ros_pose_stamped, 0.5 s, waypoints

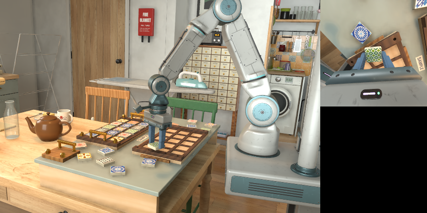R 433 90 168, 0 0 -100, 80 -60 0, 47. Base. Camera 201 1093 556, 21 -95 -23, -97 -23 4
pose: {position: {x: 0.4326, y: 0.0899, z: 0.1677}, orientation: {x: 0.895, y: 0.447, z: 0.001, w: 0.000}}
gripper: {position: 0.0469}
base: {forward: 0.0000, left: 0.0000, turn_left: 0.000}

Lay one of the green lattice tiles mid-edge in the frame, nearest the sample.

pose: {position: {x: 0.4476, y: -0.0275, z: 0.1662}, orientation: {x: 0.825, y: 0.566, z: 0.001, w: -0.001}}
gripper: {position: 0.0382}
